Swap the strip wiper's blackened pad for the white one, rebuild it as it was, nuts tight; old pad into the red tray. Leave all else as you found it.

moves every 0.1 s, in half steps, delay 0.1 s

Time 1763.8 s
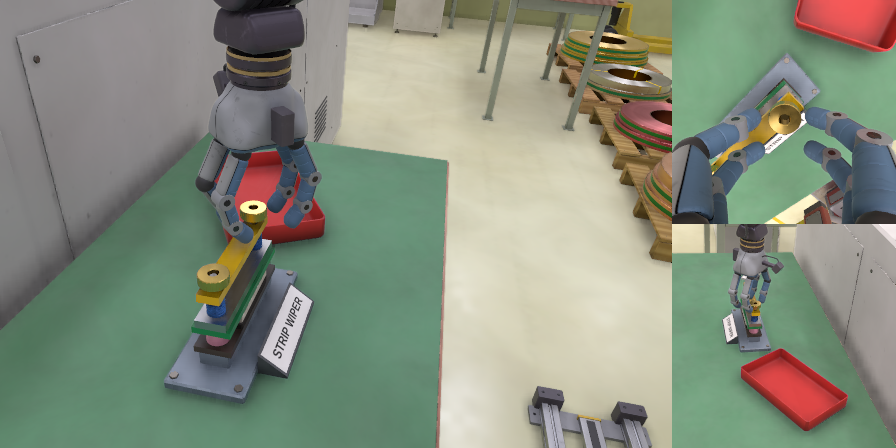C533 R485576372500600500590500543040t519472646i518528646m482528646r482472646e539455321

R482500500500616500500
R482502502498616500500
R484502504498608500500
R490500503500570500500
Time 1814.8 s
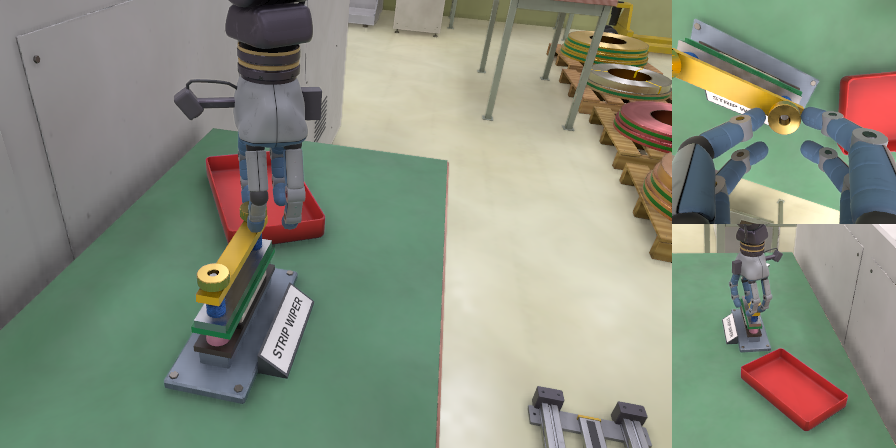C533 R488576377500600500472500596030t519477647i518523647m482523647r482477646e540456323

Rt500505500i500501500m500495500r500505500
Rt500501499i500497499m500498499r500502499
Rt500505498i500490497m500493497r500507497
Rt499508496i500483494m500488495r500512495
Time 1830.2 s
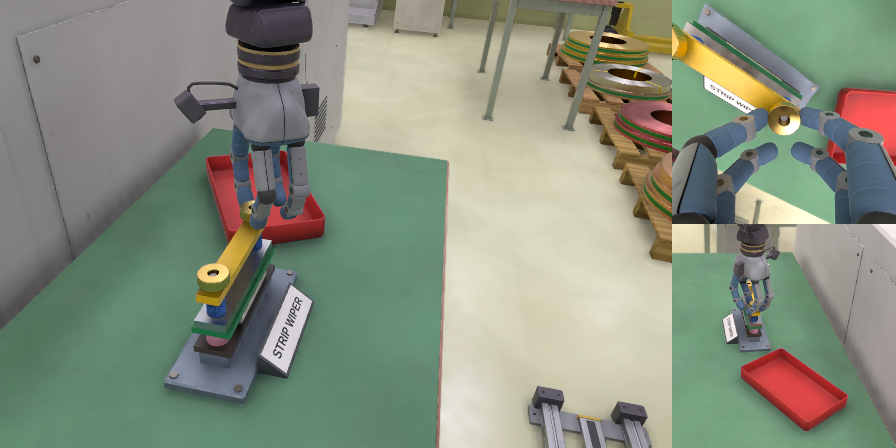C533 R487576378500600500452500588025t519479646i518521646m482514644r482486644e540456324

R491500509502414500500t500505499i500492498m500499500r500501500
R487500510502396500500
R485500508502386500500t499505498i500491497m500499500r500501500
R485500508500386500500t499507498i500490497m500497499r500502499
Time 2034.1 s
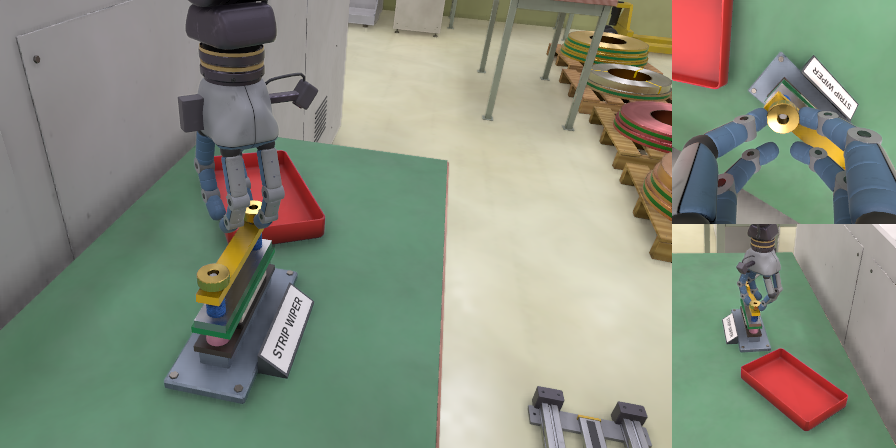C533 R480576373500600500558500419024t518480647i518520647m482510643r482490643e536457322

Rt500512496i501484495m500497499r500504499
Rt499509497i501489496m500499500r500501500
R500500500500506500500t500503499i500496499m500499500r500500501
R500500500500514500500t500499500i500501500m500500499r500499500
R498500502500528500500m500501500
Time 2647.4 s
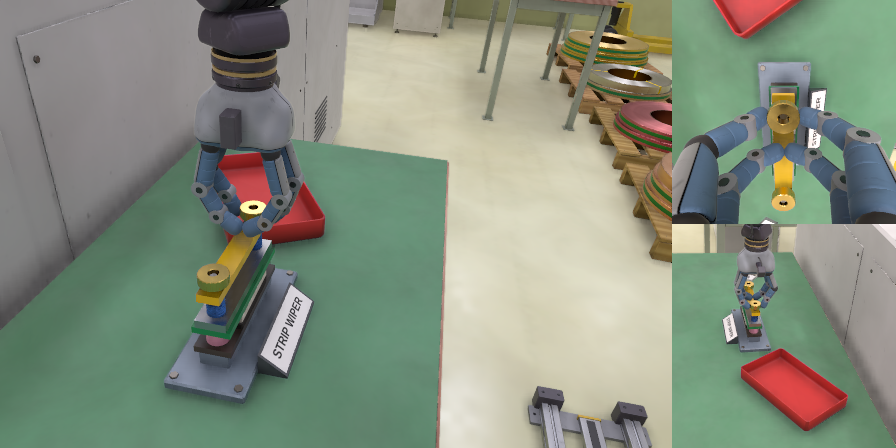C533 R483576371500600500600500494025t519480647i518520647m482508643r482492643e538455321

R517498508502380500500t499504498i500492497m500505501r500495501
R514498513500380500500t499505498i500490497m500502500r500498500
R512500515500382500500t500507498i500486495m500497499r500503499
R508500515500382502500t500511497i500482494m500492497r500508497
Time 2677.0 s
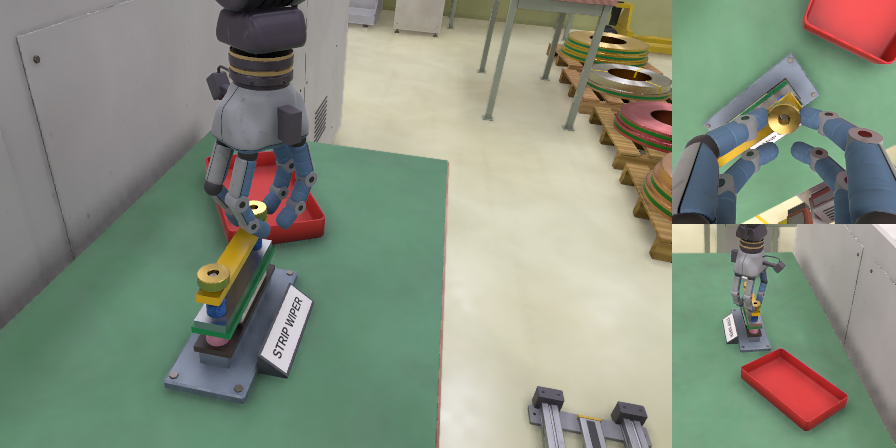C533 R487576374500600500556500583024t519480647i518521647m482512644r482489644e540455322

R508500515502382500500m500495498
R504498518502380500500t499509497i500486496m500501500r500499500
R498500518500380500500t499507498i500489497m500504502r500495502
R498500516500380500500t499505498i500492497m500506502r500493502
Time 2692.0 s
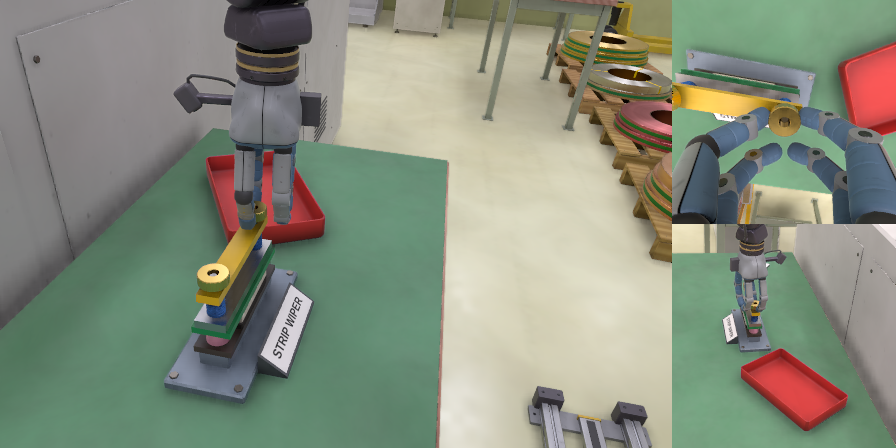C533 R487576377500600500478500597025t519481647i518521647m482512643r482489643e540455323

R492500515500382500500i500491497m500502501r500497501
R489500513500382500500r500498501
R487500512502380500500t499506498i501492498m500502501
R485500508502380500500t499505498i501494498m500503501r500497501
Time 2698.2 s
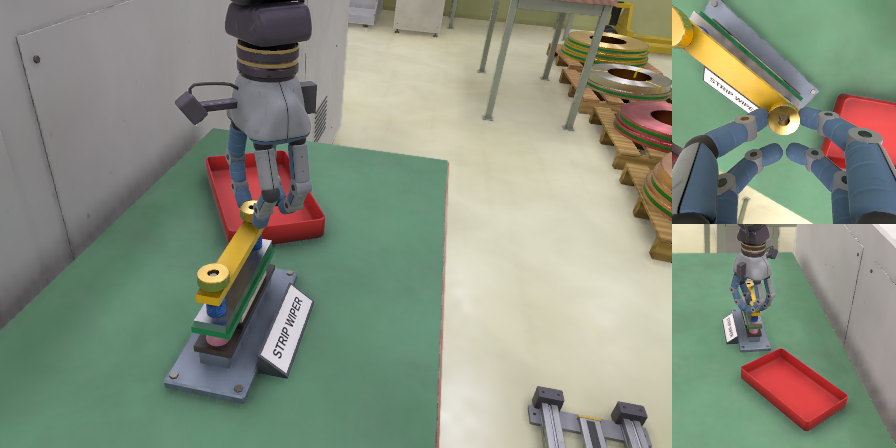C533 R487576379500600500439500579024t518480646i518520646m482509643r482491642e539456324

R485500508502390500500t500510497i500485495m500499499r500501500
R485500508500386500500i500484495m500497499r500503499
R485500506500384500500m500497498
R484500502502384500500i500485495m500499499r500501499
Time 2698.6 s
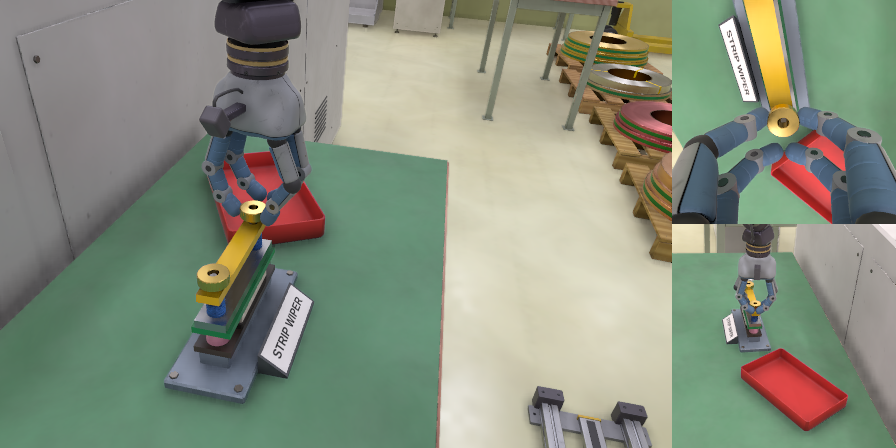C533 R484576380500600500401500516023t519480646i518519646m482508642r482492643e537458326

R484500500502384502500t499508497i501488496m500502500r500498500
R484498498502384502500t498507497i501490496m500503501r500497501
R483500494502384500500t499507498i501491497m500504502r500496502
R485500490502384500500t499508497i501489496m500501501r500499501
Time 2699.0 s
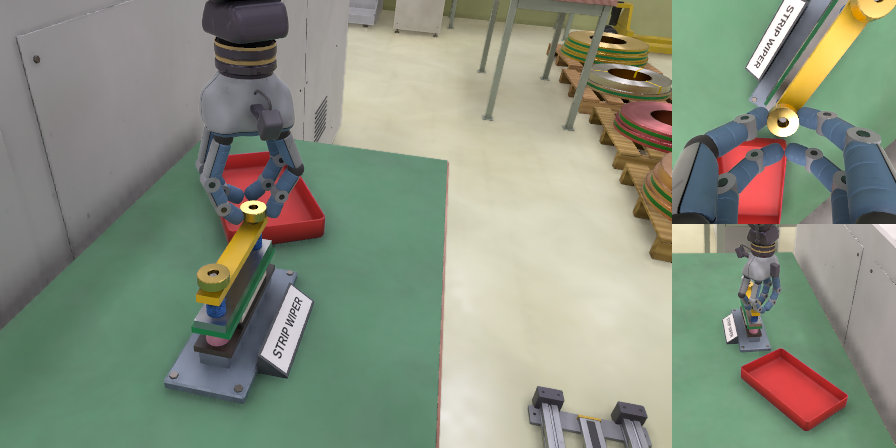C533 R481576379500600500415500448024t520480647i518520646m482509642r482491642e536458326

R490500485500384500500i501489496r500499500
R492498483500384502500t499510497i501486496m500497499r500503499
R496500482500384500500t499509497i502488496m500499499r500501499
R500500482502384500500t499508497i502490497m500501500r500499500
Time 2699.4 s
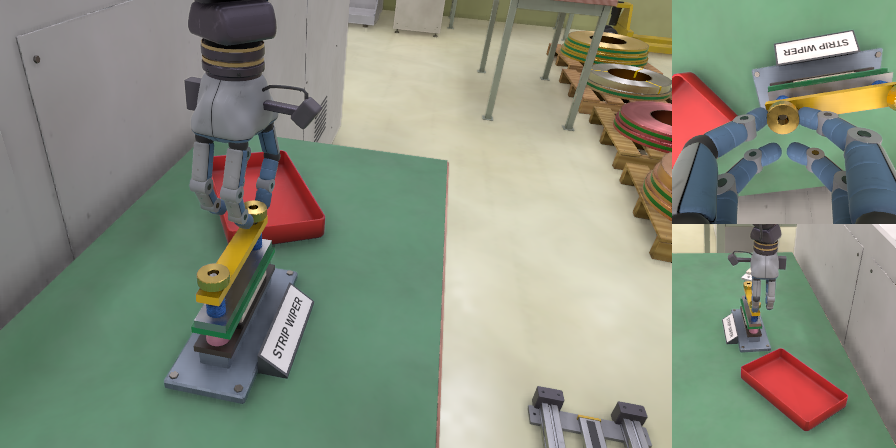C533 R479576377500600500479500402025t519479646i518520646m482510643r482490643e535458324

R500500484502396502500t499509497i502489496m500501500r500499500
R505498487500416502500t499508498i502491497m500502501r500498501
R505500491500444500500t499510497i502488496m500499500r500501500
Rt500508498i502490497m500501501r500499501
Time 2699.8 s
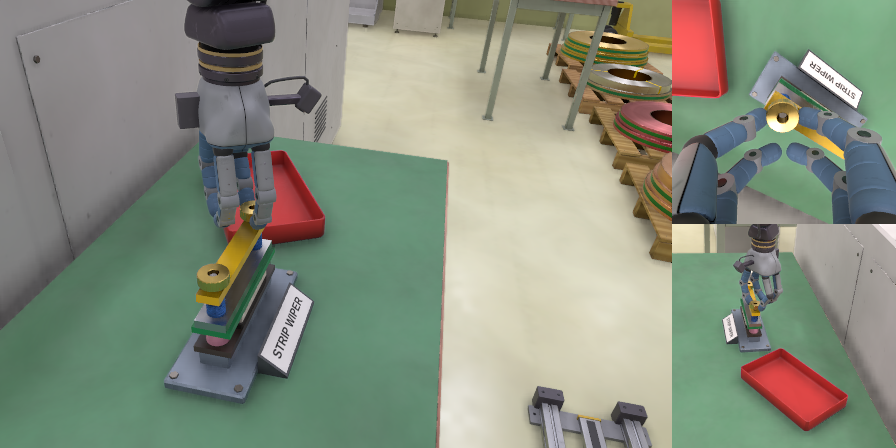C533 R479576373500600500553500415025t519479647i518520646m482510643r482489643e536457322

R502500500500492500500t500506498i502493498m500503501r500497501
R500500500t500507498i502492498r500497501
Rt499508497i502491497m500501500r500499500
Rt499509497i502489497m500498499r500502499
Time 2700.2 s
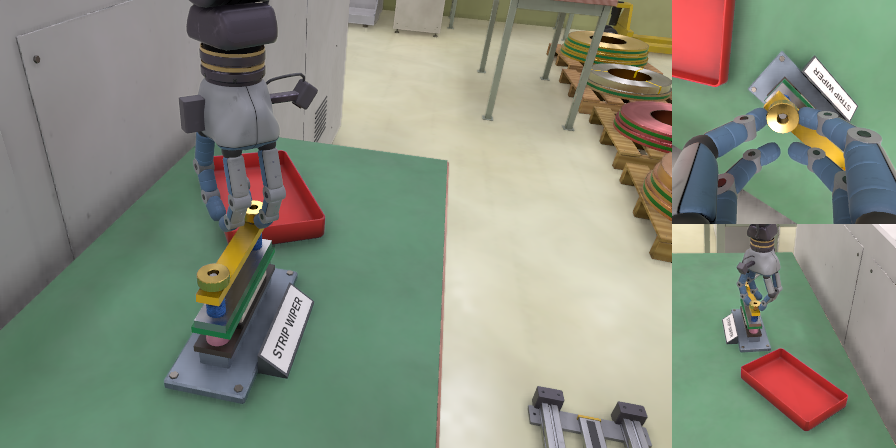C533 R480576373500600500558500419025t519479647i518520647m482512644r482487644e536457322

R500500500500504500500t500505499i501494499m500498500r500502500
R500500500500510500500t501500500i500500501m500500501r500500501
R498500502500520500500t500499500i500501500m500502501r500498501
R496500504500534500500t500499500
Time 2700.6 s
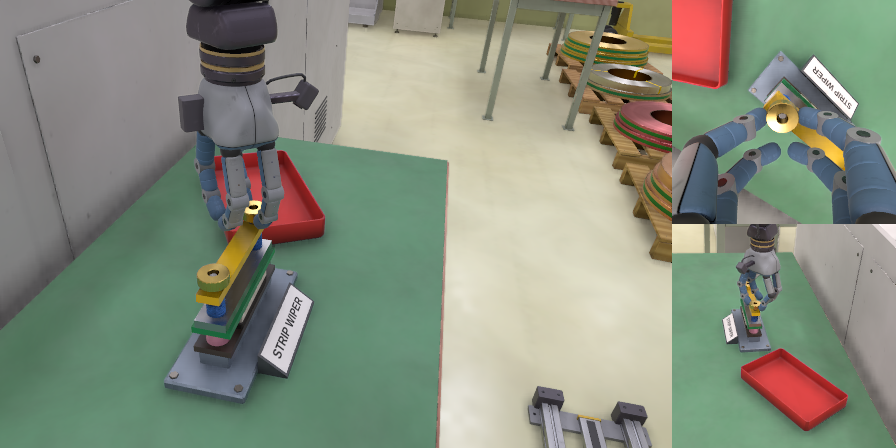C533 R480576373500600500554500416026t519478647i518520647m482511644r482488644e536457322

R497500508500558500500t500499500i500501500m500503500r500497500
R498500514498588500500i500501500
R498500516498608500500t500495499i500505499m500506500r500494500
R500500518498614498500t500493499i500507499m500511501r500489501
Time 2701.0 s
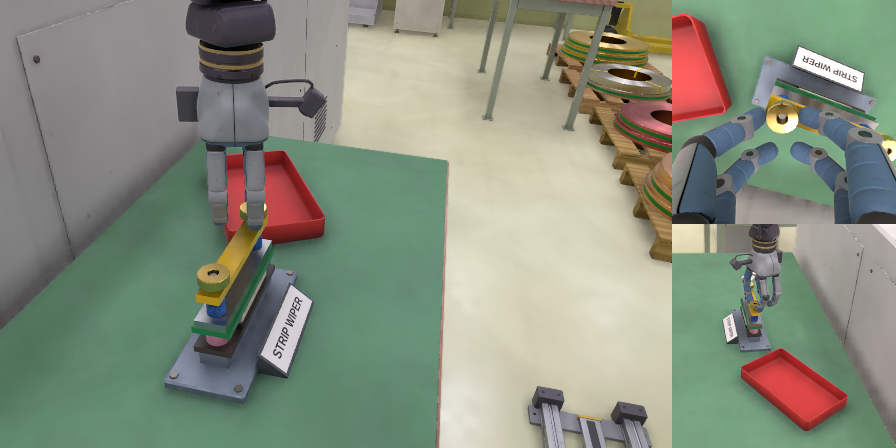C533 R479576376499600500499500400030t519476647i518522647m482515644r482485645e535458324

R504500516500616498500t500496500i500506500m500512502r500489502
R508502517500616500500r500491502
R512500513500616500500m500506501
R514500513498616500500
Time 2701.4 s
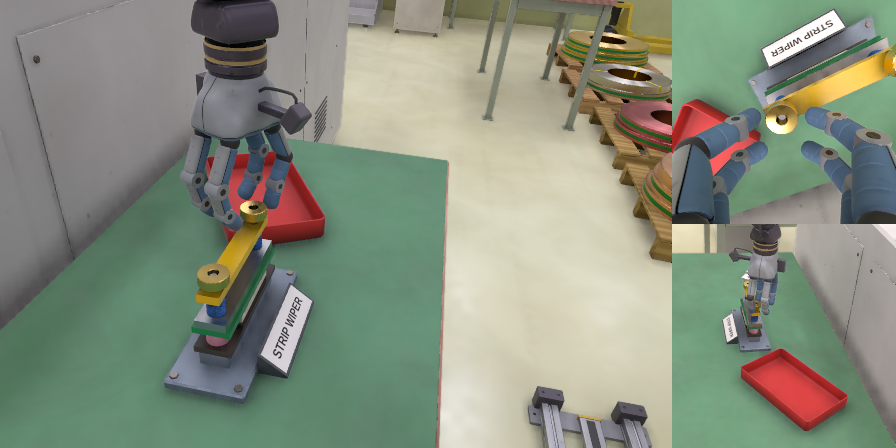C533 R480576379500600500427500431040t519472647i518528647m482526646r482474647e536458325

R515500508498616500500r500498500
R517500506500616500500
R518500500500616500500
R518500498498616500500
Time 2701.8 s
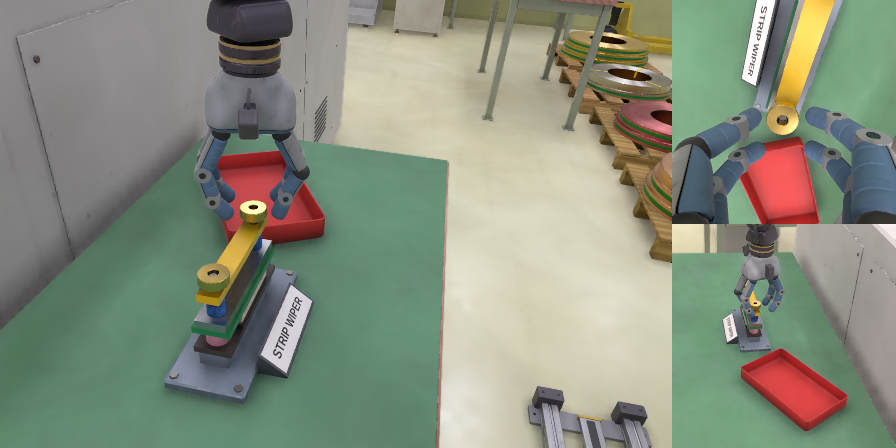C533 R483576380500600500400500506040t519472647i518528647m482528646r482472647e537458325

R518500496498616500500
R515502492498616500500
R513500488500614500500
R511500487500614498500
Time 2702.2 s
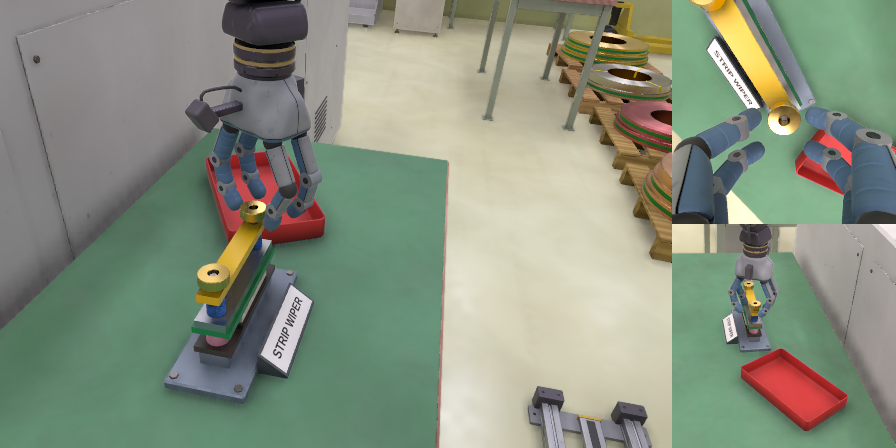C533 R487576379499600500435499576040t519472647i518528647m482528646r482472647e539456324

R508500483498616498500
R504502481498616500500
R500500482500616500500
R496500482500616500500
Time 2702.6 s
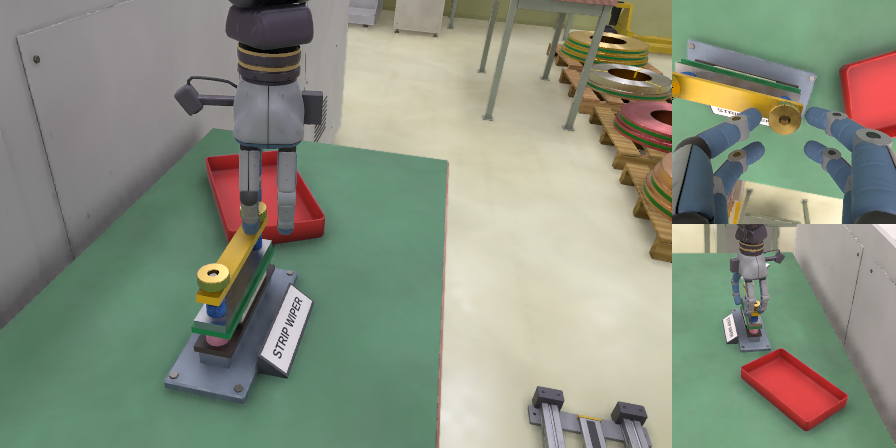C533 R488576375500600500511500599040t519472647i518528647m482528646r482472647e540455322

R494500485498616500500
R490500485498616500500
R486500487498616500500
R485500490500616500500
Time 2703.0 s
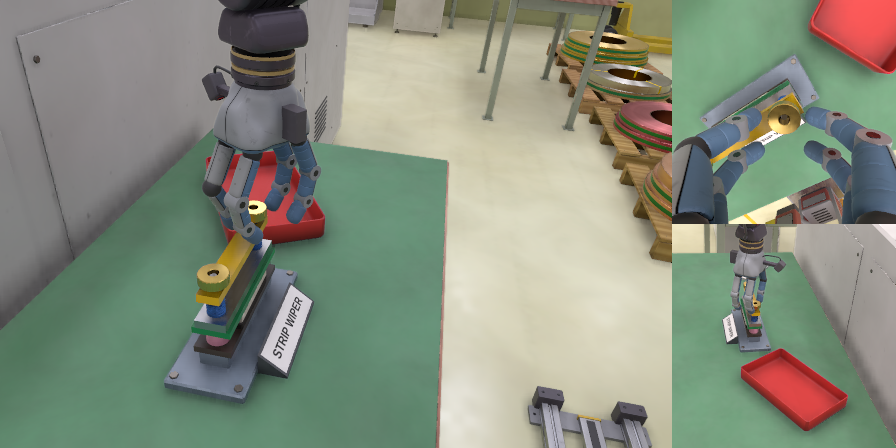C533 R486576372500600500573500568040t519472647i518528647m482528646r482472647e540455321

R485500494500616500500
R484500498498616498500
R482500500498616500500
R482500504498616500500
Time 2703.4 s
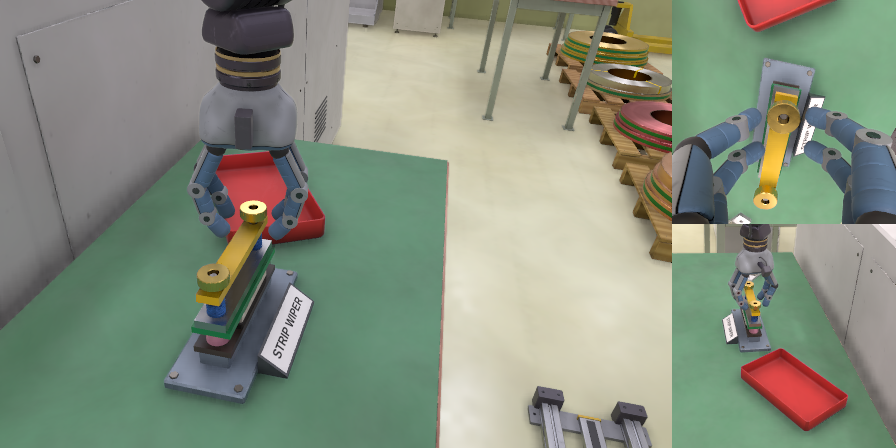C533 R483576372500600500599500484040t519472647i518528647m482528646r482472647e538455321

R486500504500592500500
R492502503500548500500
R498500500500514500500
hold
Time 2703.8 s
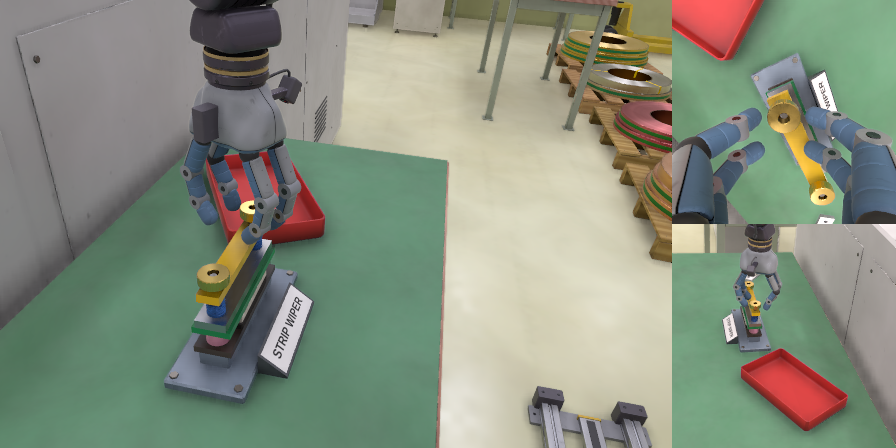C533 R481576372500600500584500445040t519472647i518528647m482528646r482472647e537456321

hold
Rt500504500i500496500m500497501r500504500
Rt500506500i500494500m500494501r500505500
Rm500496500r500505500
Rt500506500i500494500m500494500r500505500
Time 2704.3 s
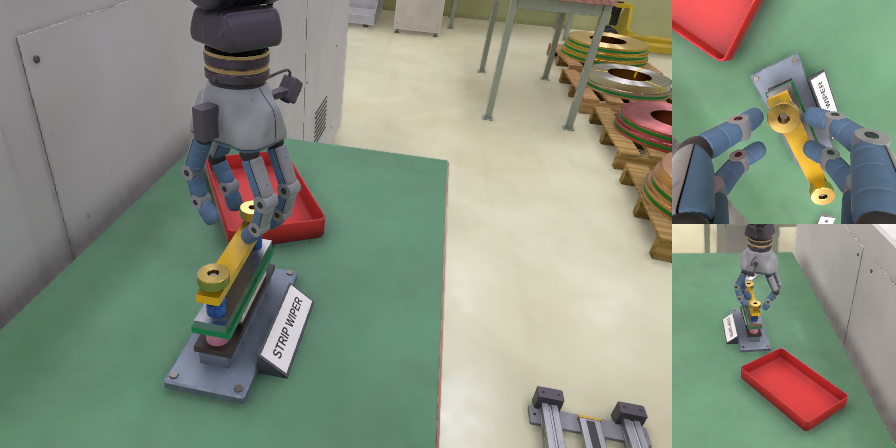C533 R481576372500600500584500445032t519476647i518524647m482525647r482475647e537456322

Rt500505500i500495500m500494500r500505500
Rt500502500i500498500m500498500r500502500
Rt500505498i500493497m500495498r500505498
Rt500509496i500486495m500490495r500511496
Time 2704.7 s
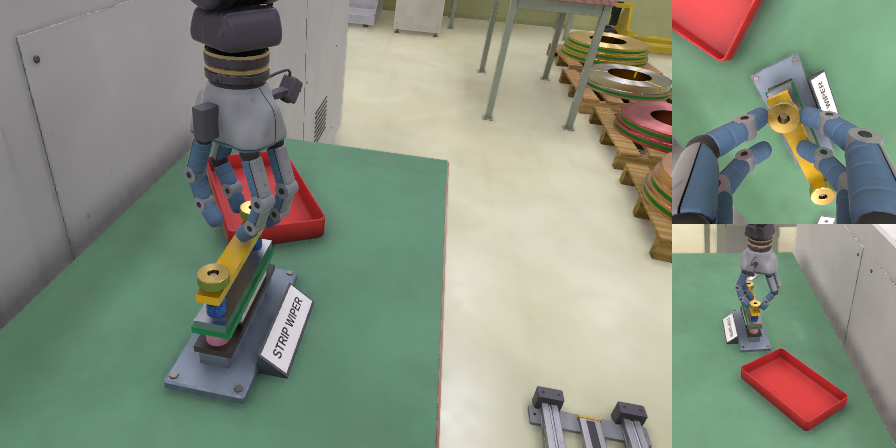C533 R481576372500600500584500445027t519479647i518522647m482520647r482480647e537456322

Rt500512495i500482493m500486494r500514494
Ri500483494r500511496
R502500500500494500500t500513496i500482494m500492498r500507498
R502500498500486500500m500497500
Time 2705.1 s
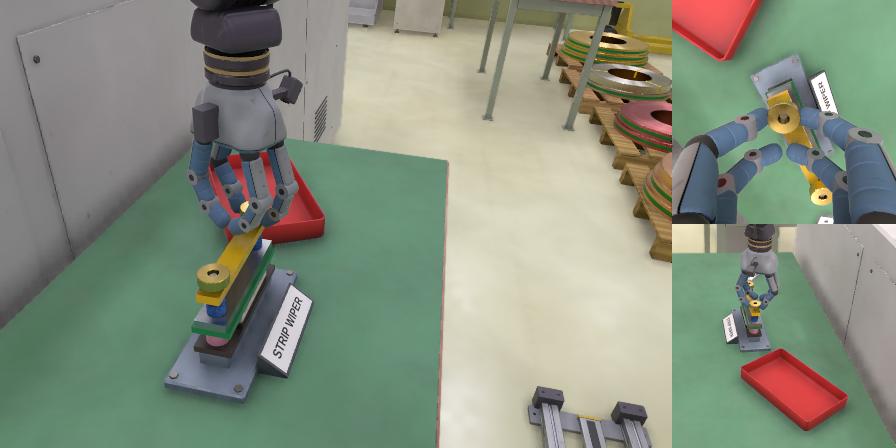C533 R481576372500600500584500445024t519480646i518520646m482508642r482492642e537456322

R506500497500470500500
R508500497500450500500t499512496i500484495m500499500r500501500
R512500497502426500500t499510497i500487496m500501501r500499501
R514500498502402500500t499508497i500490497m500504501r500496501
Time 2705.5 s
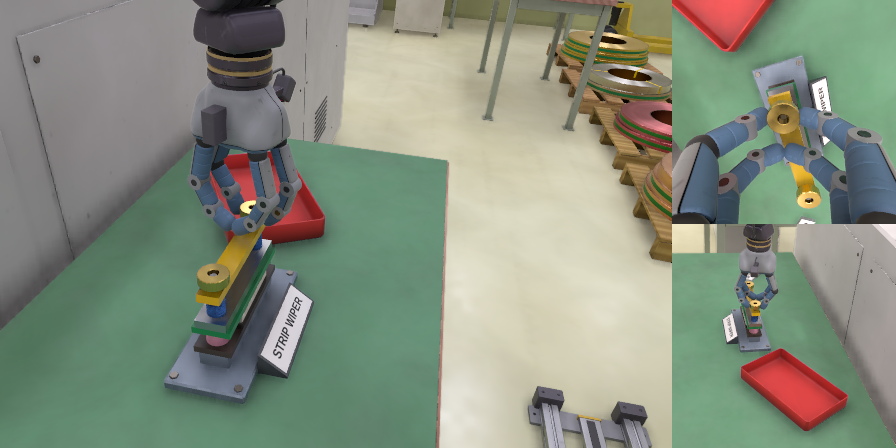C533 R482576372500600500595500469024t519480647i518520646m482507642r482493642e538456321

R516498500502388500500t499507498i500491498m500505502r500495502
R517500504500382500500t499506498i500492498m500506502r500494502
R517500506500382500500i500493498m500505502r500495502
R516500512500382500500i500491497m500502500r500498500
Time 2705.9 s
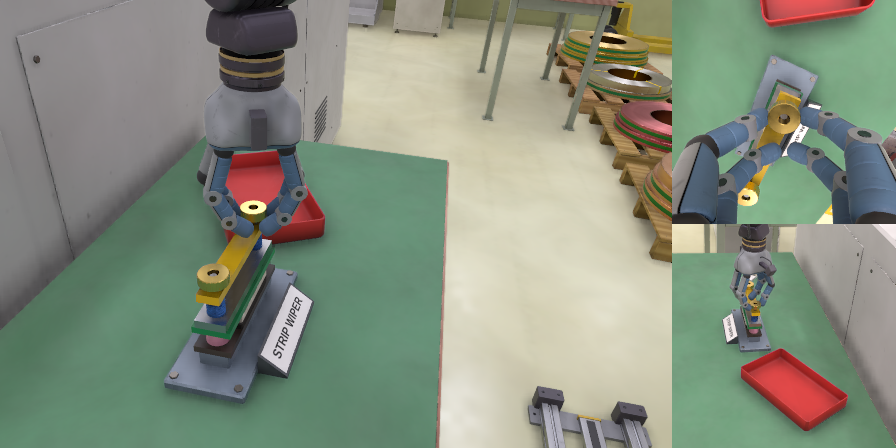C533 R485576371500600500594500535025t519480647i518521647m482511644r482488644e539455321

R512498515502380500500t500506498i500489497r500501500
R508500515502380500500t500508498i500488496m500497499r500503499
R506500515500382500500t500510496i500486495m500495498r500505498
R502500518500382500500i500485495m500495498r500505498
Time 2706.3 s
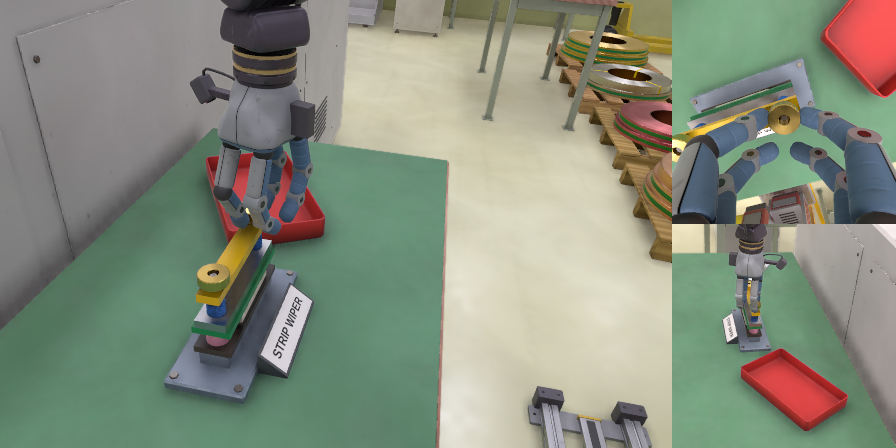C533 R488576375500600500528500596024t519481647i518521647m482512644r482488644e540455322

R500500518500382500500t500509497i500486495m500497499r500502499
R498500516500380500500t499508497i500488496m500500501
R492500515500380502500i500487496m500501501
R489500513502380502500
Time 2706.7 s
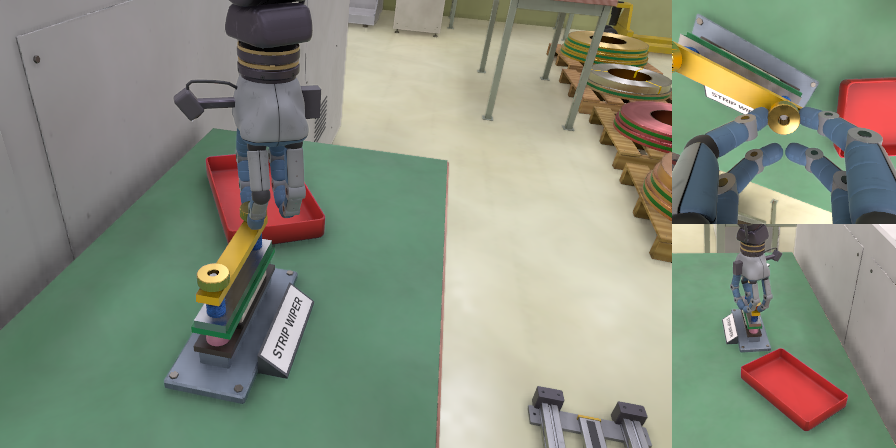C533 R487576378500600500458500591024t520480647i518521647m482509643r482491643e540456324

R487500512502382500500i500488497r500499501
R483500508502382500500
R483498506502382500500
R482500502500380500500
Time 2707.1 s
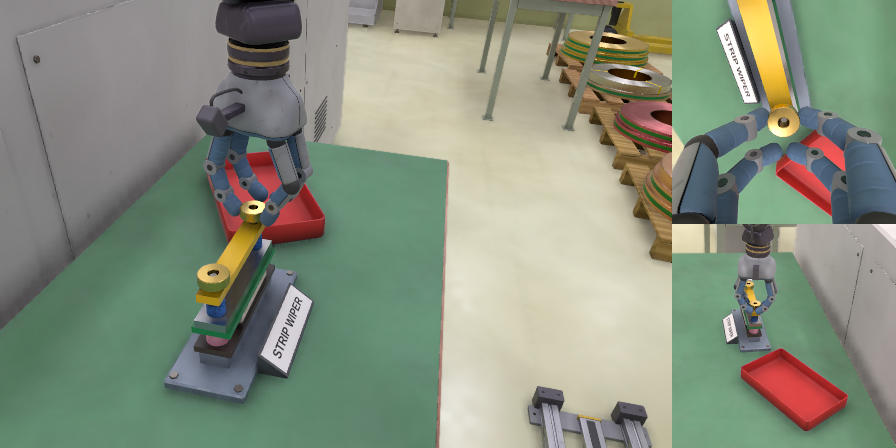C533 R484576380500600500402500521024t519480646i518521647m482509643r482490644e537458325

R482500498502380500500t499507498i500490496m500502500r500498500
R482500498502382502500r500499500
R485500490500382502500r500498500
R485500490500380500500t499510497i500489496m500499499r500502499
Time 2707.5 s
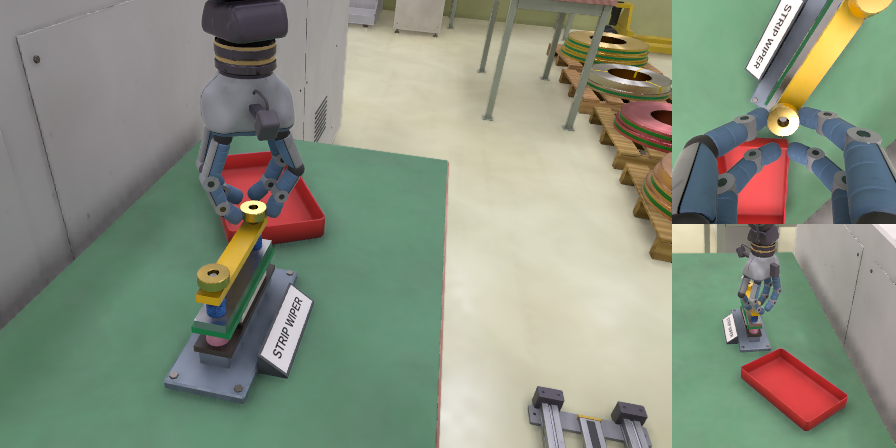C533 R481576379500600500419500442024t519479647i518520646m482511643r482489644e536458325

R490498483502380500500t500512496i500485495m500495498r500505498
R490498483502382502500t500513496i500484495m500494498r500506498
R496500482500382500500t500512496i500486495m500497499r500503499
R500500482500382500500t499512496i500485495
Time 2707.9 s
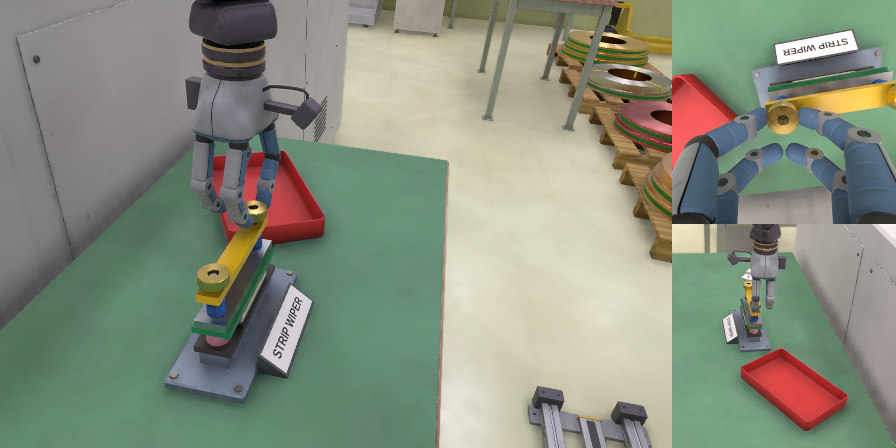C533 R479576376500600500488500401024t520479647i518520646m482507642r482493642e535458324

R500500484502394502500t498511496i500487495m500501500r500499500
R505500487502414500500t499509497i500489496m500503501r500497501
R503500492500444500500t499508498i501490497m500504502r500496502
R499500494500474500500i501490497
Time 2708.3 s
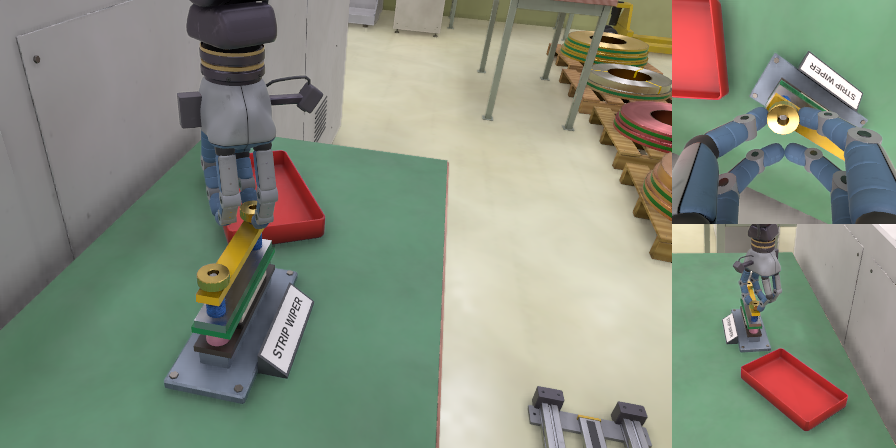C533 R480576374500600500553500415024t519480647i518520646m482509642r482491643e536457322

R502500498500492500500t499509497i501489497m500501501r500499501
Ri501490497
Rt499508497i501491497m500501500r500499500
R500500500500504500500t500504499i500496499m500501500r500499500
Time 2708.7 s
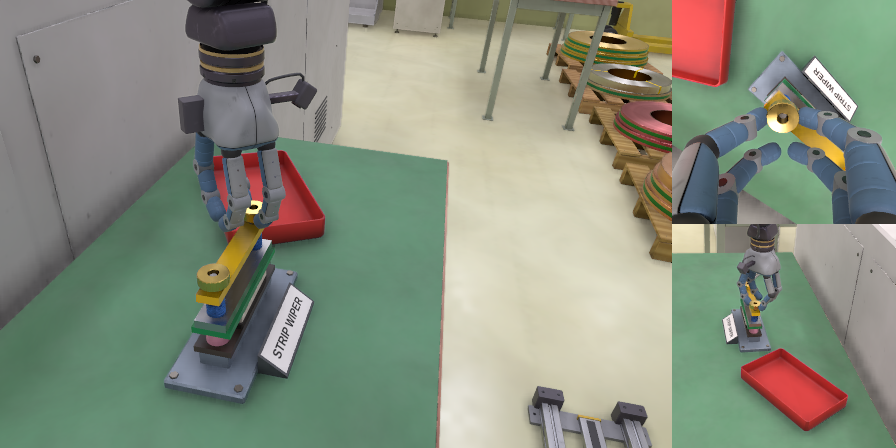C533 R480576373500600500558500419024t519479647i518520646m482511644r482489644e536457322

R500500500500510500500t501500500i500500501m500501500r500499500
R498500502500520500500i500501500
R496500504498534500500t500499500m500501500r500499500
R497500508498558500500i500501499
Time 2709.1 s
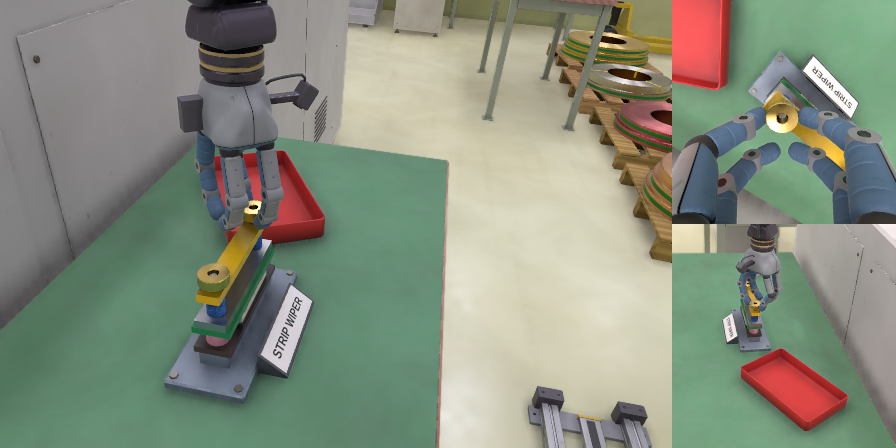C533 R479576373500600500550500413027t520478647i518521647m482512644r482488644e536457322

R498500514500588500500t500499499i500501499m500502500r500498500
R500500516500606500500t500496500i500505500m500506501r500494501
R500500518498612500500t499493499i500508500m500513501r500487501
R504500518498614500500t499495500i500506501m500513502r500487502
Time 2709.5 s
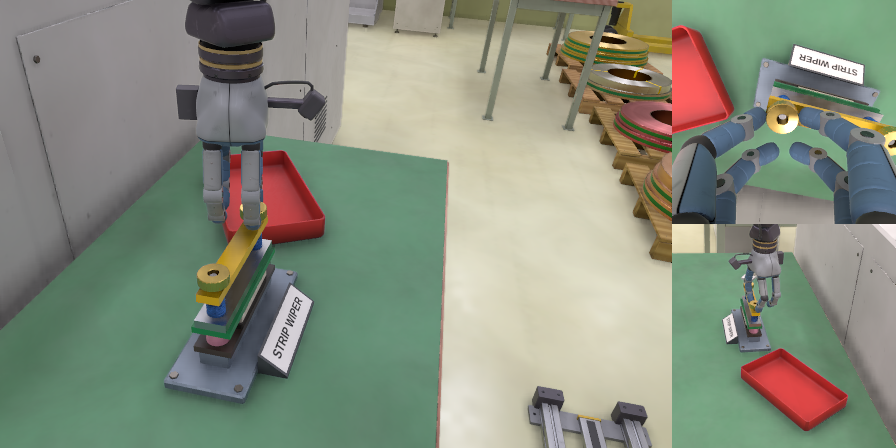C533 R479576376500600500490500400032t519475647i518524646m482515644r482485644e535458324

R508502515498616498500m500510502
R512500513500614498500t500501500r500494501
R514500513500614500500t500501500m500503501
R515500508500614500500
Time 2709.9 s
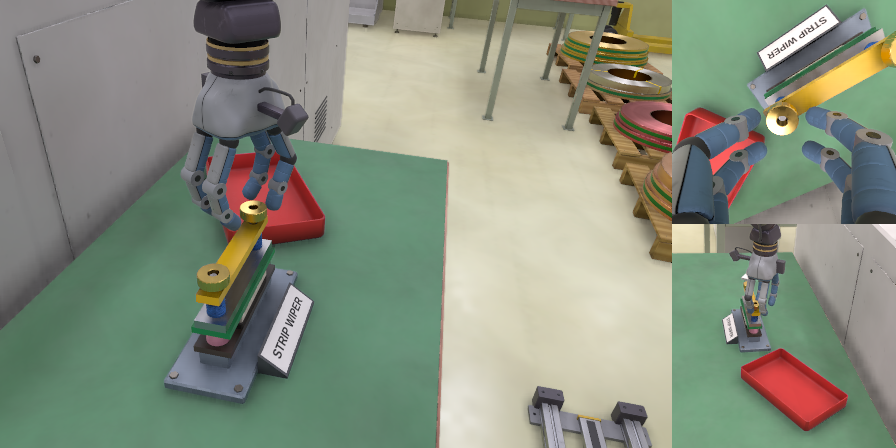C533 R480576379500600500428500430041t518471647i518529647m482526646r482474646e536458325

R517500504498614500500
R516500502498614500500
R516500500500614500500
R516502496500614498500
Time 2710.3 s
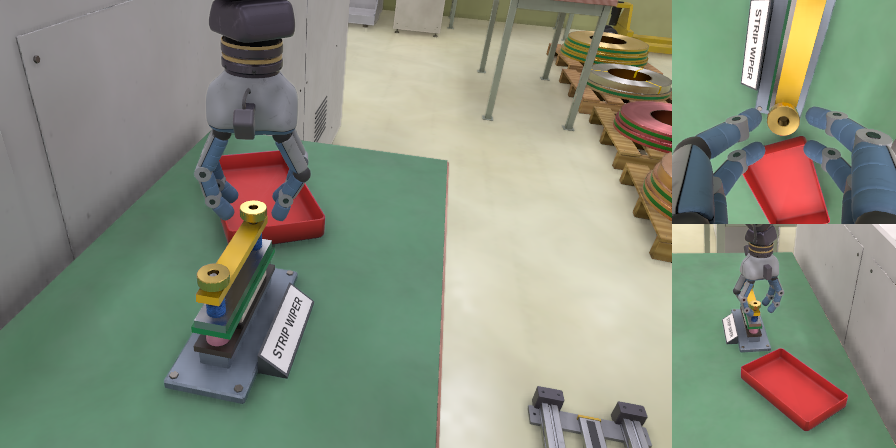C533 R483576380500600500400500503041t518472647i518529647m482528647r482472646e537458326

R515500492500614500500
R515500488498614500500
R511498487498614500500
R507500489498592500500
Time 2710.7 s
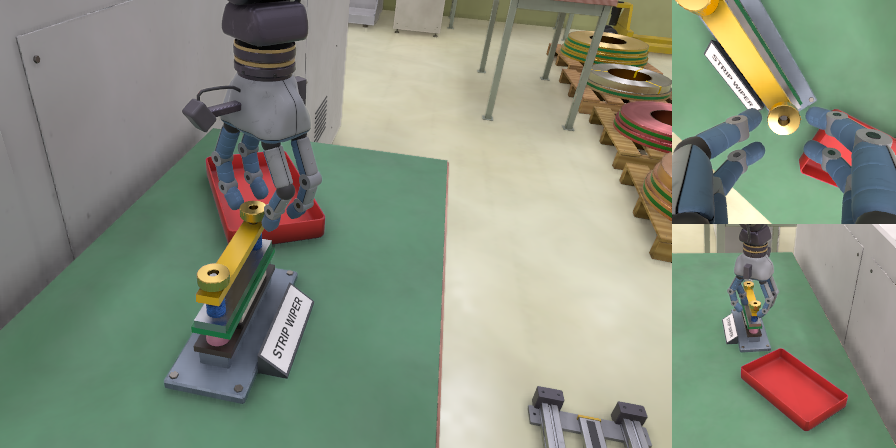C533 R487576378500600500440500580041t518472647i518529647m482528647r482472646e540456324

R503500494500548500500
hold
hold
R500500500500500500500t500502500i500497500m500498500r500501501
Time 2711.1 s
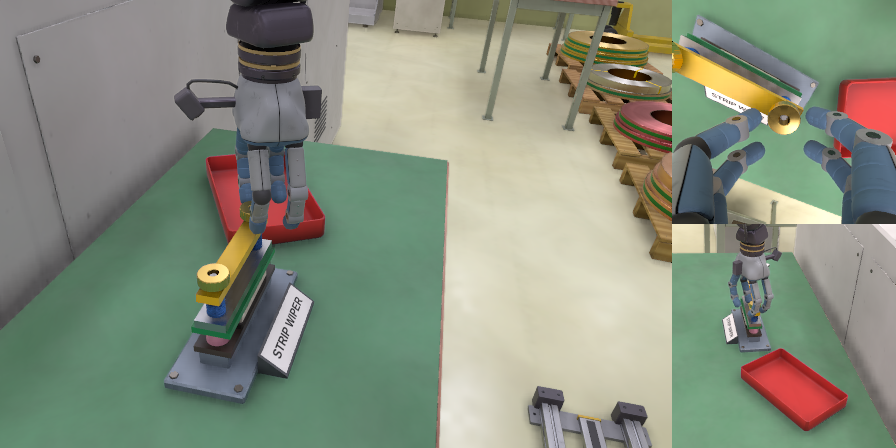C533 R488576377500600500468500595040t518472647i518528647m482528647r482472646e540456323

Rt500506500i500494500m500495500r500504501
Rr500508501
Rt500506500i500494500m500495500r500505500
Rt500505500i500494500m500495500r500506500
Rt500502500i500498500m500498500r500502500
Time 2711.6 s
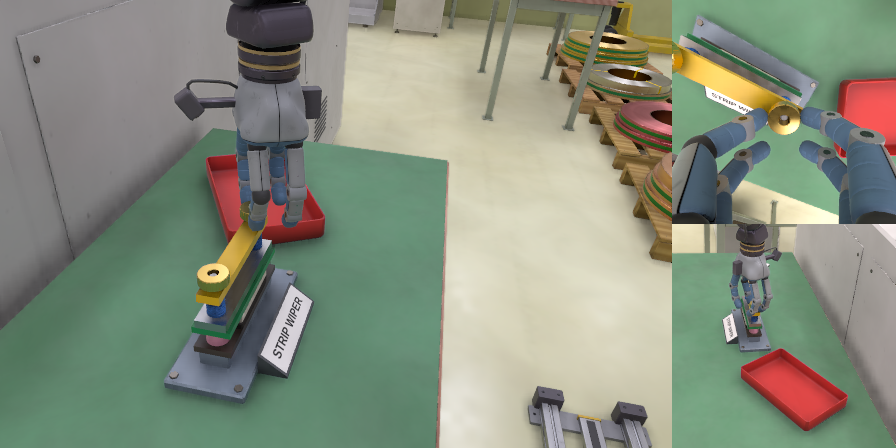C533 R488576377500600500468500595028t518479647i518522647m482522647r482478647e540456323

Rt500505498i500492497m500494498r500508497
Rt500509496i500486495m500489496r500513495
R500500500500498500500t500512495i500482493m500485494r500516493
R500500500500490500500m500489496r500511496
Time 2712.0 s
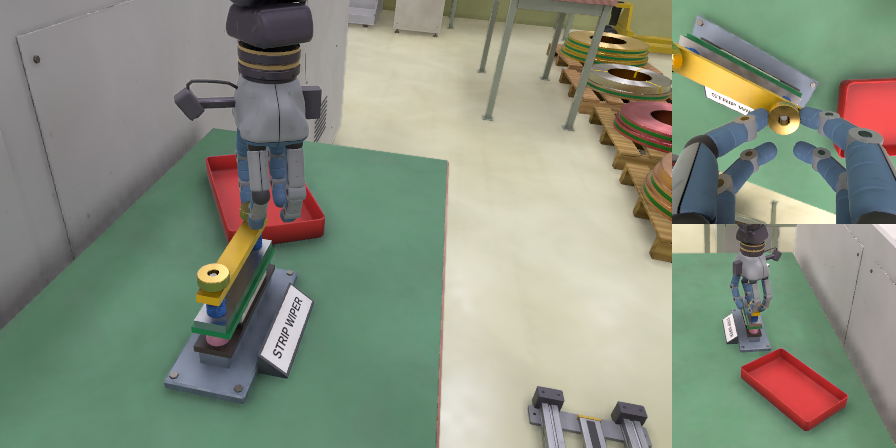C533 R487576377500600500467500595025t519480646i518521647m482512643r482490643e540456323

R498500502500478500500t500512496i500481494m500493498r500507498
R497500506500458500500
R495498509500438500500
R491498511502414500500i500483494m500498499r500502499
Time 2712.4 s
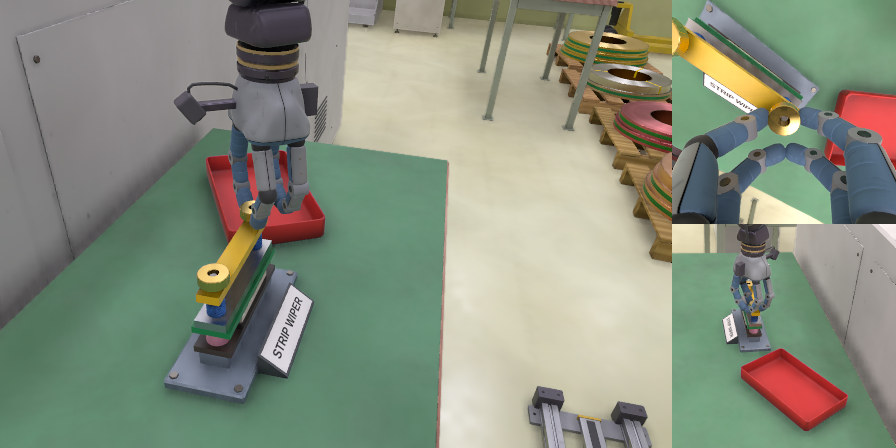C533 R487576378500600500443500582024t519480646i518520647m482508642r482494642e539456324

R489500509502396500500t499510497i500486495m500499500r500500501
R485500508500384500500t499509498i500488496m500502501r500498501
R485500508500382500500t499507498i500489496m500503501r500497501
R485500506502380502500t499506498i500492497m500505501r500495501
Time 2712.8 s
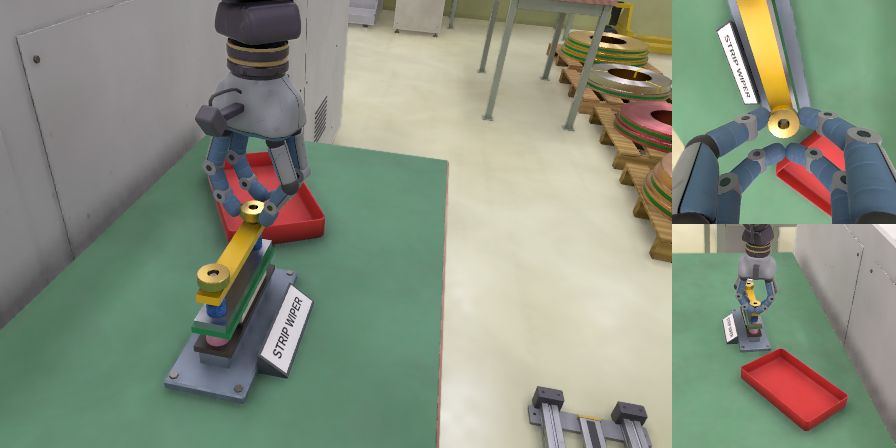C533 R484576379500600500405500530024t519480647i518520647m482509643r482493643e538457325

R482500502502380502500t499505498i500494498m500506502r500494502
R482498498502382500500t499504499i501496499m500506502r500494502
R483500494502382500500t499506498i501493498m500502501r500499501
R485500490500382500500t499510496i501488496m500495498r500505498
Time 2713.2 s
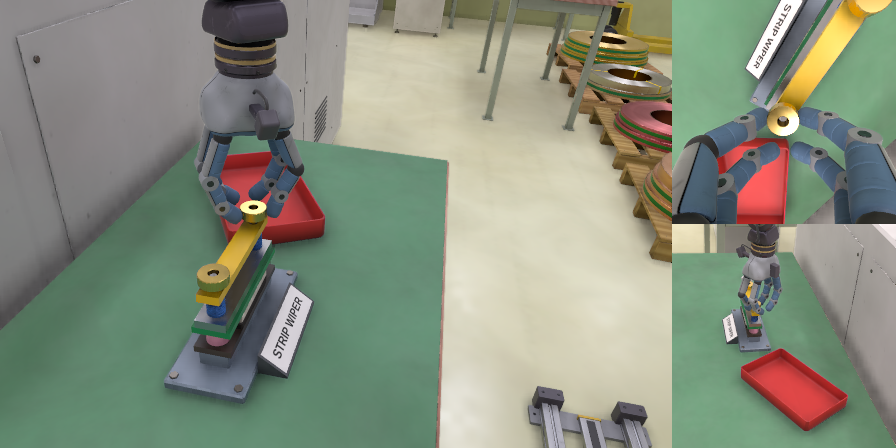C533 R481576379500600500419500442025t519479647i518520647m482515645r482487645e536458325

R488500487500382500500t500512496i501486496m500493497r500508497
R490500483500382500500t500508497i501491497m500498499r500502499
R492498483502382502500t499509497i501490497m500499500r500501500
R498500482502382502500t499505498i501494498m500505502r500495502
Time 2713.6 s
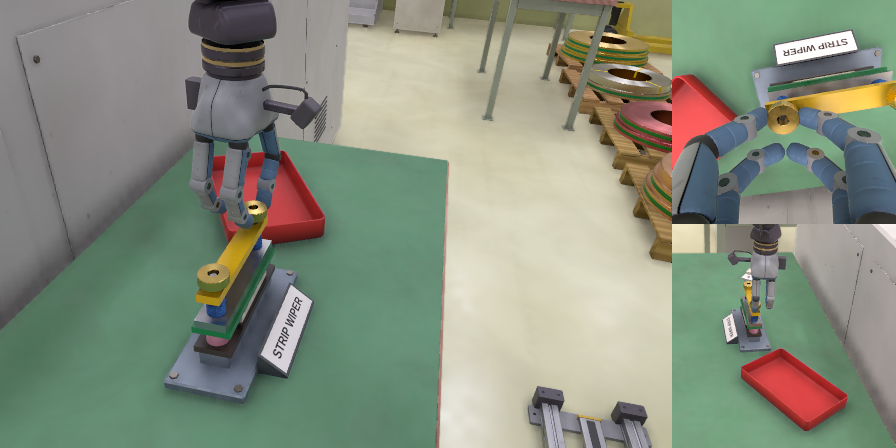C533 R479576376500600500487500401025t519479647i518520647m482510643r482492643e535458324

R500498482500384502500t499507498i501493498m500503501r500497501
R502500484500404500500t499506498i501494498m500504501r500496501
R505500489500428500500i501494498
R505500495500460500500t500508498i501492498m500499500r500501500
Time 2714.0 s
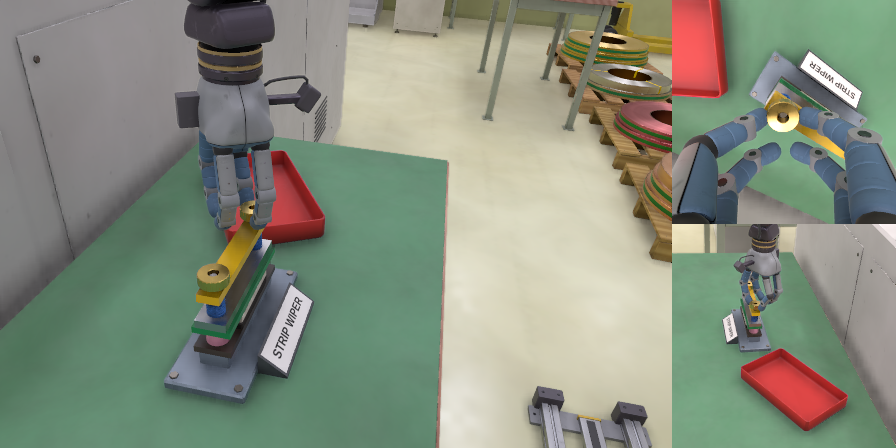C533 R479576373500600500552500415025t518479647i518520647m482514644r482488644e536457322

R502500498i501492498r500501500
Rt500507498i501493498m500499500
Ri501493498
Rt500505498i501495498m500501500r500499500
R500500500500506500500t500502500i500498500r500499500
R500500502500514500500t500499500i500501500
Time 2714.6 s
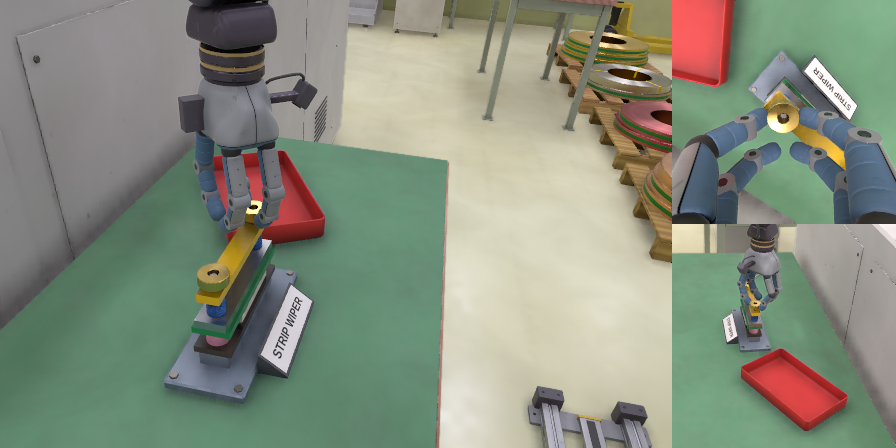C533 R480576373500600500558500418025t519479647i518520647m482513644r482489644e536457322

R498500504500528500500
R497500506500544500500t500499500i500501500m500501500r500499500
R497500510500574500500i500501500m500502500r500498500
R498500514500600500500t500497500i500503500m500504500r500496500
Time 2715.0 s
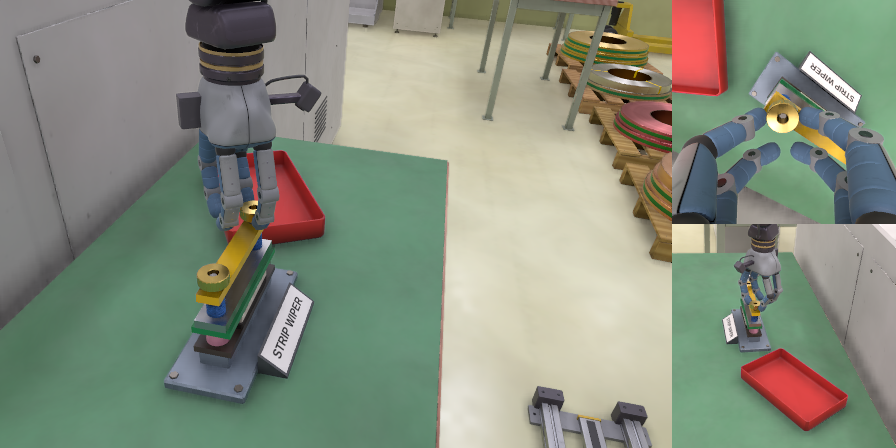C533 R479576374500600500536500407029t519477647i518522647m482514644r482488644e536457323

R500500516498612500500t500494499i500506500m500509501r500490501
R502500518498614500500t500493499i500506500m500511502r500487502
R506500517498616500500t500497500m500510502r500489502
R510502515498616498500r500492501
